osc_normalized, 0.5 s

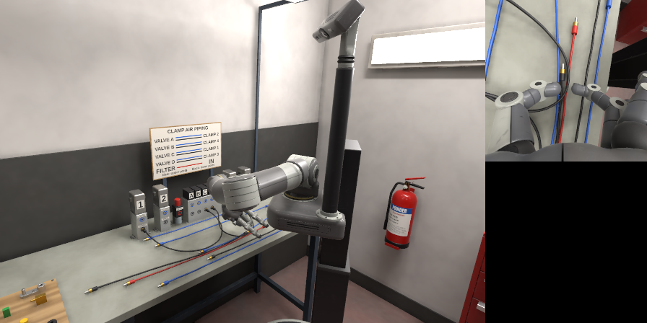R 320 -68 56, -31 -41 -86, -90 41 13, 17, tips 0 -21 158, 30 125 157, 0 19 160, -30 123 159. Base. Camera -36 1106 720, 29 -92 -27, -95 -30 2

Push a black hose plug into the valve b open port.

[-0.013, -0.007, -0.009, -0.011, -0.002, -0.006, 0.78, 0.000, 0.000, 0.000, 0.000, 0.000, 0.000, 0.000, 0.000, 0.000, 0.000, 0.000, 0.000, 0.000, 0.000, 0.000]
